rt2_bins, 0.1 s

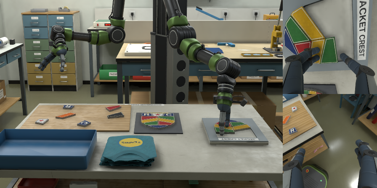R 542 -150 998, 54 36 -76, 52 -85 -2, 126, tips 0 -75 146, 12 74 147, -12 74 147. L 130 780 886, -9 -10 -99, 73 67 -13, 52, tips 0 35 145, 12 -34 146, -12 -34 146. Base. Camera 1111 1886 1435, -46 -84 -27, -87 48 0

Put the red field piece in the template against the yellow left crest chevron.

0 128 128 128 128 128 128 0 128 128 128 128 128 128 128 128 128 130 126 137 133 127 119 149 128 128 128 128 128 128 128 128 128 128 128 128
